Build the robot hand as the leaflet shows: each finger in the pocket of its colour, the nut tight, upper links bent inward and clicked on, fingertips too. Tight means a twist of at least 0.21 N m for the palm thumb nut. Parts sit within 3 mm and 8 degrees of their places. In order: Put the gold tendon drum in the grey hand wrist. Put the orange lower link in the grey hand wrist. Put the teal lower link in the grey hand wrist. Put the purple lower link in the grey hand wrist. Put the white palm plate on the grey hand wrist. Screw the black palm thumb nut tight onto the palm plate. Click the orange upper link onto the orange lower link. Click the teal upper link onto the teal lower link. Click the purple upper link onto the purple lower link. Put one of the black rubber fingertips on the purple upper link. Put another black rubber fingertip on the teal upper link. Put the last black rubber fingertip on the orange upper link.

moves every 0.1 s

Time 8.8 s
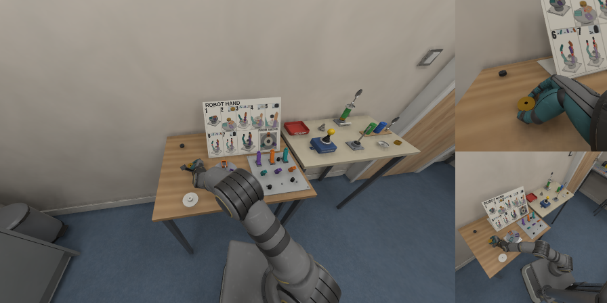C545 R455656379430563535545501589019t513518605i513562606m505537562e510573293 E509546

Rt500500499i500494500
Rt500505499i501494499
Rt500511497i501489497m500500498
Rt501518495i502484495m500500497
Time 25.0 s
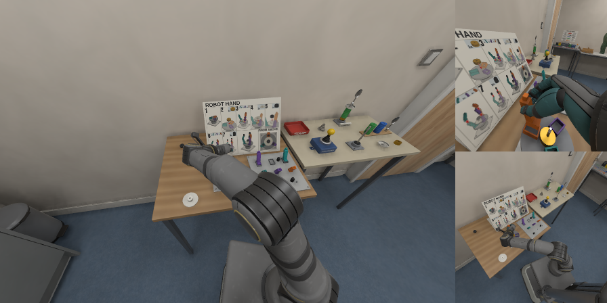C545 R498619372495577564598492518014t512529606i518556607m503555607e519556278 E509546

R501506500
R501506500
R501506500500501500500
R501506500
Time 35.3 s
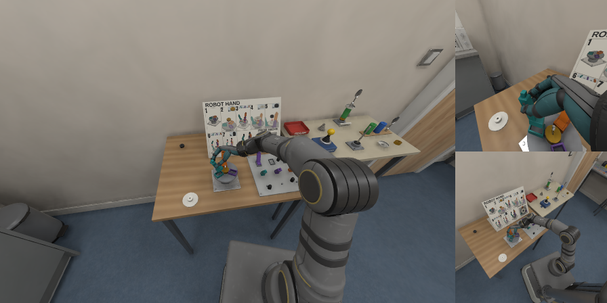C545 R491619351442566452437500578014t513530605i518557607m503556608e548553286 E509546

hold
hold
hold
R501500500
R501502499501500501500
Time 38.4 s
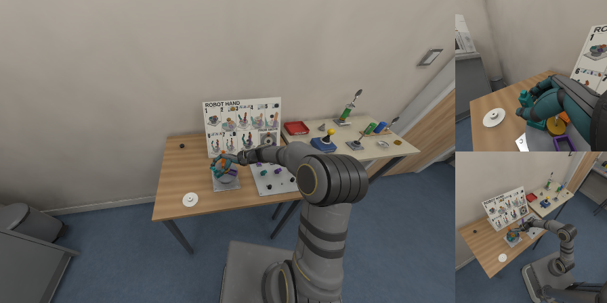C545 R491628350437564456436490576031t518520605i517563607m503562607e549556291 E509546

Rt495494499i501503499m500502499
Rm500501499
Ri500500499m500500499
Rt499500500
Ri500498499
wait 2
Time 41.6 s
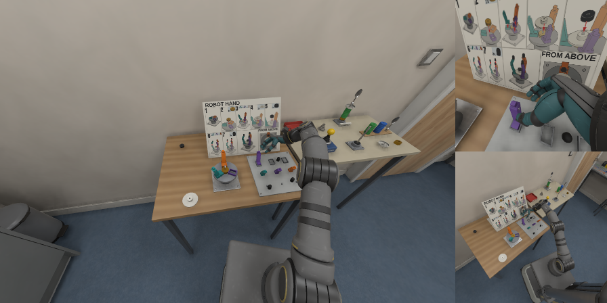C545 R551636391433565465484533593038t513514604i518564605m503564606e563581312 E509546

R486514493
R481519490
R481519491
R487513493
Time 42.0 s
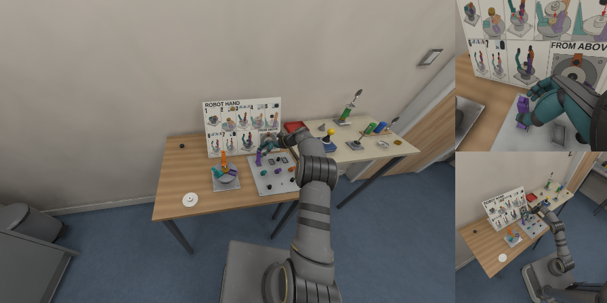C545 R546642389433565465484533593038t513514604i518564605m503564606e560578311 E509546

R493507496
hold
hold
hold
Rt500507500i500494500m500494500
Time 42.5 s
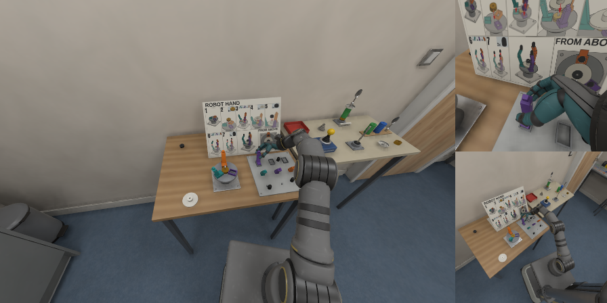C545 R544643388433565465484533593038t513514604i518564605m503564606e560577310 E509546

Rt498510501i501495501m500495501
Ri501495501m500495501
Rt499510500i500495500m500495501
Rt501511499i500495500m500494500
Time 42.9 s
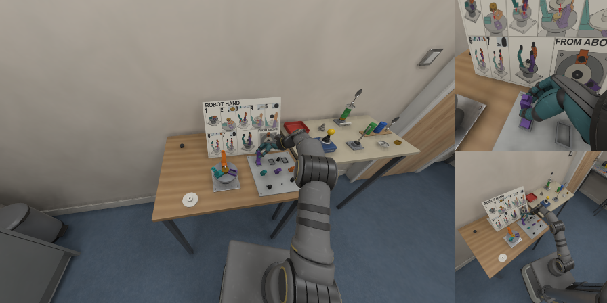C545 R544643388433565465484533593020t512525605i519557606m503557607e560577310 E509546

Ri499495500m500493499
Ri500495500m500492499
Rt501506499m500492498
Rt502510498i500495500m500492498
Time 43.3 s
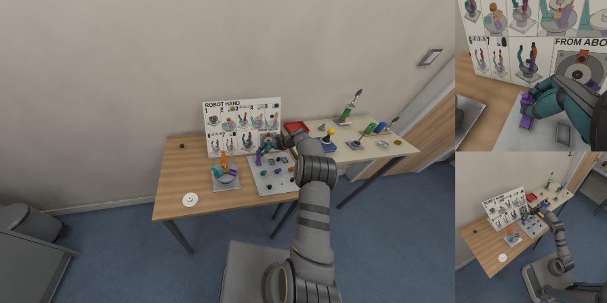C545 R544643388433565465484533593013t512528605i519554607m503552607e560577310 E509546

Rt501513496i499494499m500492497
Rt501514496
Rt500514496
Rt500515496
hold
R500495499
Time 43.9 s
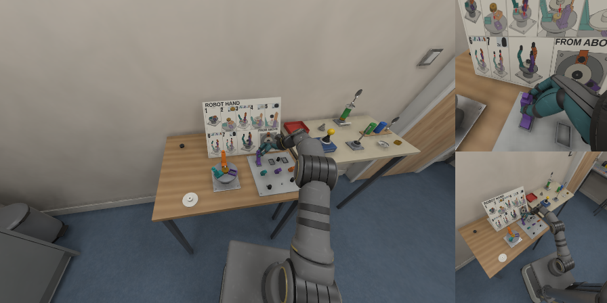C545 R544643388433565465484533593011t512529606i518554607m503552607e560577310 E509546

R500485499500501500500
R497478496501507500500
R493478490502515500500
R489482484504523500500
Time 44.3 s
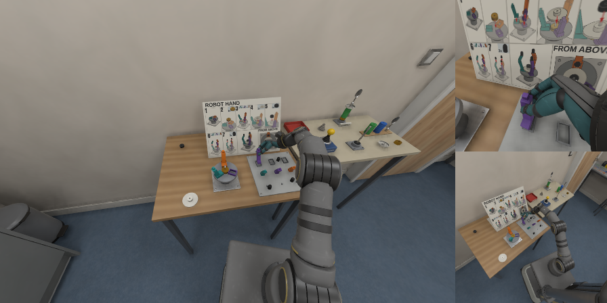C545 R543638387431566470490532594011t512529606i518554607m503552607e558572307 E509546

R487485480506529500500e487450454
R486486477508532500500
R485487476510533500500
R485489476511532501500
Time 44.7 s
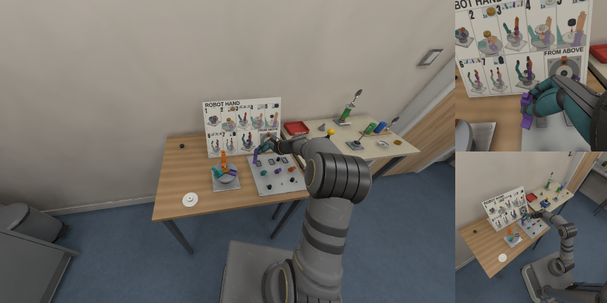C545 R539633382425566501523524595011t512529606i518554607m503552607e554556291 E509546

R486491477511530501500
R488493478510527501500
R489494480508524502500
R491495483507521502500
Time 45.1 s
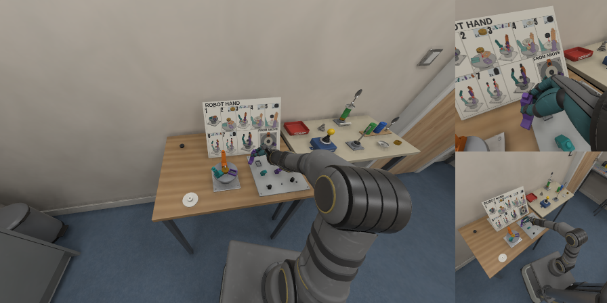C545 R534630376430563533551513585011t512529606i518554607m503552607e550549278 E509546

R491495485507520503500
R491495487507519503500
R490494487506520504500
R490493486505521505500
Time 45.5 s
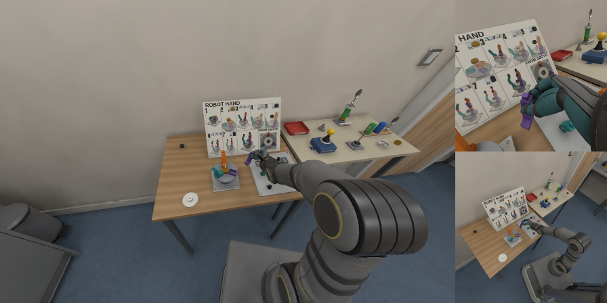C545 R531628372437557552568508573011t512530606i518554607m503552607e546547271 E509546

R489492485504523506500
R488492484502525507500
R487492483499527508500
R485491483496529509500
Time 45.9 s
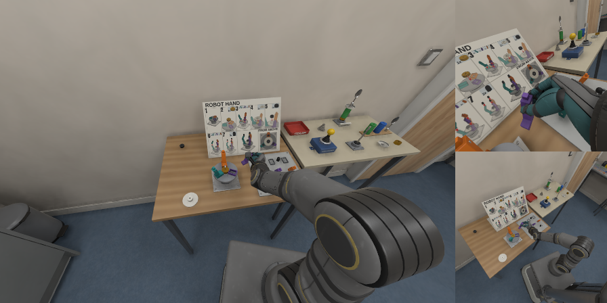C545 R527625368449550570584512553011t512530606i518554607m503552607e544546266 E509546

R483491482492530510500
R482491483489531511500
R480491482486531510500
R479491483484531509500
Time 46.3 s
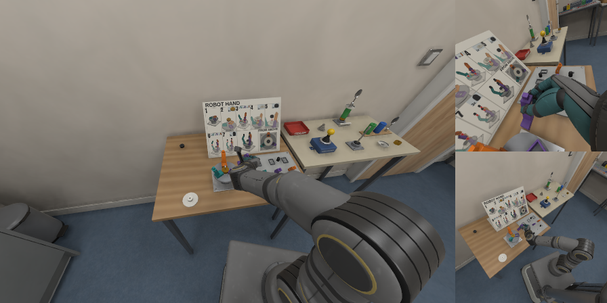C545 R522621362469553579595525520011t512530606i518554607m503552607e543546264 E509546

R478490483484532508500
R479490483486531507500
R480490484490529505500
R484494487494525502500
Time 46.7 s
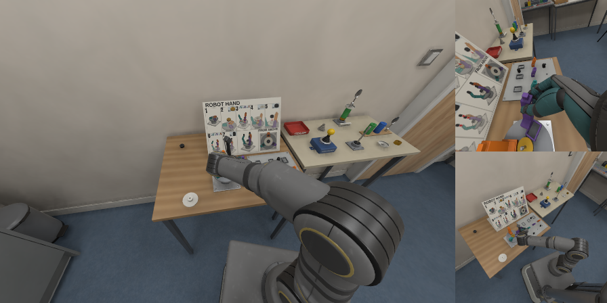C545 R516619356491564577593533483011t512530606i518554607m503552607e538547268 E509546

R489501491497519501500
R495505495499512500500
hold
hold
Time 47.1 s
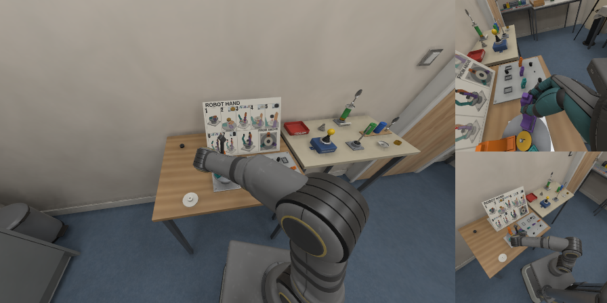C545 R514619354504566575589533467011t512530606i518554607m503552607e534549273 E509546

R501500500
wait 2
R500501501
R500503501500500499500
R500505501500499497500
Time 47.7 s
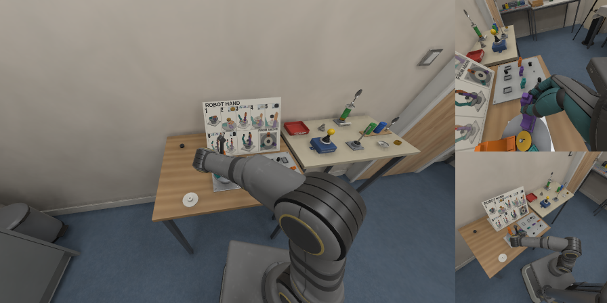C545 R514620354505565575588533466011t512530606i518554607m503552607e534549273 E509546

R500506501501499496500
R500506500501499496500
R500506500501499497500
R500506500501499497500
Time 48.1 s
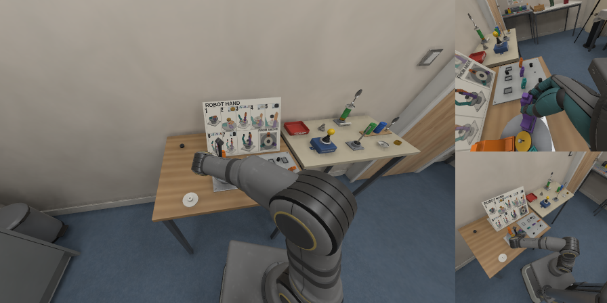C545 R513622354507564576590529468011t512530606i518554607m503552607e532550275 E509546

R500506500501499497500
R500507500501499497500
R501506500
R501506500
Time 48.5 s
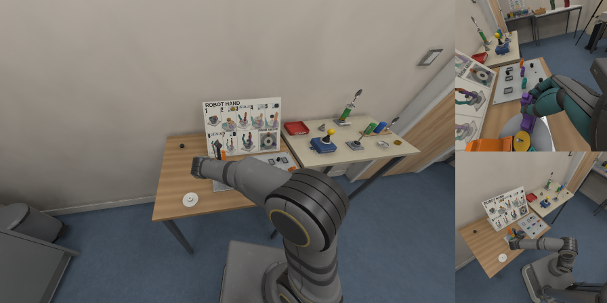C545 R513624354508563577591526469011t512530606i518554607m503552607e531550276 E509546

R501505500
R501506501
R501506501
R501506501
